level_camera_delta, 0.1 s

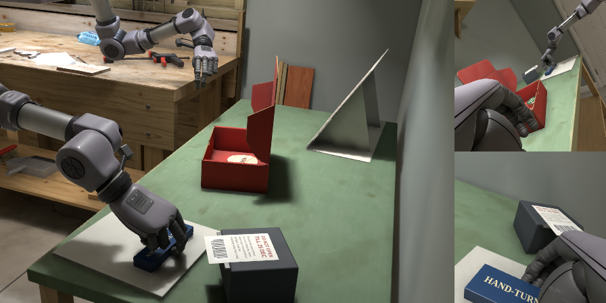R -83 488 699, 23 95 23, 88 -10 -47, 35, tips 16 15 124, 22 64 126, 5 64 125, -11 40 59, -27 37 54. L -73 373 1419, -2 92 -39, -19 38 91, 33, tips 15 -23 124, 23 -70 125, 5 -71 126, -11 -40 66, -27 -38 60. Base. Camera 515, 2 39 92, 100 -5 0

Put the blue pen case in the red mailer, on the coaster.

R500487502500500500485t501520496i499490497m500491496r500501498l500501498 L500500500500500500499t500500500i500500500m500499500r500500499l500500500 B500500500
